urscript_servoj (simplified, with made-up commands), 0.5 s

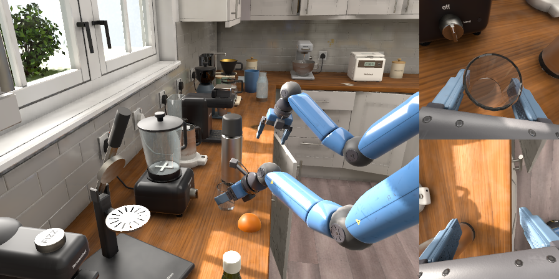R joints 20 32 91 0 -102 -136, 636 -419 167, 34 -13 -93, -86 -45 -26, 94. L joints -34 28 65 -25 -48 -147, 679 -109 46, 75 -14 -64, -18 -98 0, 69. Torso joints 830. Camera 213 767 671, 48 -79 -38, -86 -51 -2
right: servoj([0.3496, 0.5657, 1.5915, -0.0001, -1.7834, -2.3662])
right: rq_move(0)
left: servoj([-0.5975, 0.4886, 1.1258, -0.4283, -0.8351, -2.5669])
left: rq_move(67)
set_torso([0.830])

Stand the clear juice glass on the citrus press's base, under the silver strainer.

right: servoj([0.3486, 0.5623, 1.6001, -0.0009, -1.7878, -2.3656])
left: servoj([-0.5771, 0.4520, 1.3204, -0.4091, -0.9958, -2.6101])
left: rq_move(83)
